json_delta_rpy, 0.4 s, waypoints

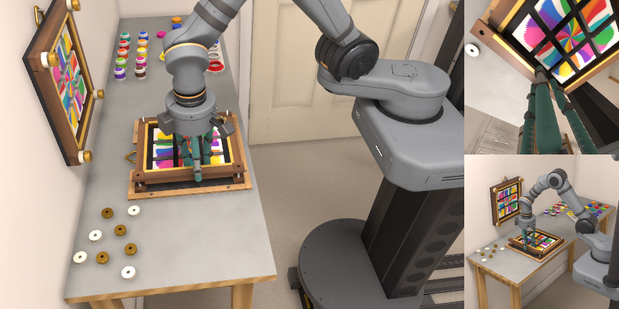R 547 29 57, -1 -2 -100, 0 -100 2, 38. Camera 544 667 700, -9 -72 -69, -99 12 0

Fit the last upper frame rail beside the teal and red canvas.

{"arm": {"position": {"x": 0.3, "y": -0.3, "z": -8.7}, "rotation": {"roll": 0.0, "pitch": -0.1, "yaw": 0.0}, "grip": 0.22}}
